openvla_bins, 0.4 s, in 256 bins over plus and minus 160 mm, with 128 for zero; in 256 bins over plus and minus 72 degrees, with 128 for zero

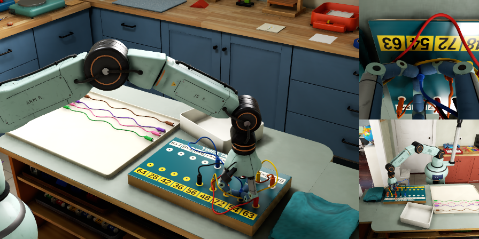R 166 205 1290, 3 87 49, -43 -44 79, 8, tips 0 -10 131, 12 5 133, -12 5 133. Base. Camera 1669, -2 -87 -49

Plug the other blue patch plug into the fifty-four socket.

128 128 128 128 128 128 66 128 114 131 142 137 134 115 136 134 128 128 128
